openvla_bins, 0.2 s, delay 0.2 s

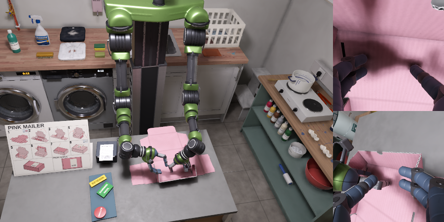R -23 318 1451, 62 70 36, -74 67 -1, 34, tips 0 -26 145, 12 25 146, -12 24 146. L 74 351 1556, -9 67 73, -97 11 -23, 70, tips 0 44 146, 12 -43 147, -12 -42 147. Base. Camera 1354, 9 -71 -70

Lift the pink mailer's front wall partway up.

130 129 119 132 128 129 77 128 128 128 128 128 128 128 128 128 128 128 128 128 128 128 148 128 128 128 128 128 128 128 128 128 128 128 128
